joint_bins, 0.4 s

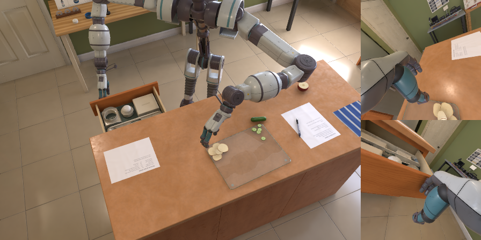R joints 53 93 -98 102 65 12 9, 408 -580 53, 17 7 -98, 93 32 18, 74, tips 21 10 153, 30 105 155, 6 104 155. L joints 73 68 -62 114 56 -55 36, 699 307 386, 17 -4 -98, -95 25 -17, 75, tips 21 -10 153, 30 -106 155, 6 -106 155. Torso joints 550. Base. Camera 1533 555 1681, -54 -27 -79, -38 92 -5

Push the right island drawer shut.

124 109 125 122 171 170 83 161 128 128 128 128 129 128 128 128 128 128 128 128 128 128 128 128 161 128 128 128 128 128 128 128 128 128 128 128 128 128
